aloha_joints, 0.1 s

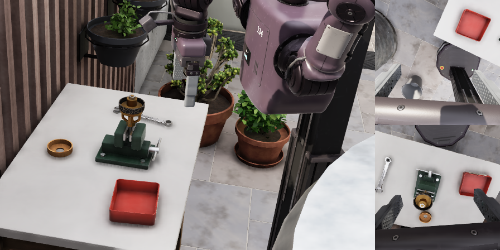R joints 162 29 -113 129 -59 57 -166, 299 -72 1201, 0 0 -100, 1 100 0, 110. L joints -3 144 30 111 -84 57 132, 384 280 1258, 0 0 -100, 0 -100 0, 110. Torso joints 759. Base. Camera 662 1371 1839, -22 -83 -51, -97 21 9
[-0.059, 2.514, 0.532, 1.934, -1.464, 1.002, 2.296, 1.00, 2.828, 0.510, -1.965, 2.255, -1.025, 0.996, -2.889, 1.00, 0.759, 0.000, 0.000, 0.000]

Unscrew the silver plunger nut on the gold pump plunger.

[-0.057, 2.514, 0.532, 1.934, -1.465, 1.003, 2.295, 1.00, 2.777, 0.523, -1.905, 2.222, -1.130, 0.999, -2.713, 1.00, 0.759, 0.000, 0.000, 0.000]
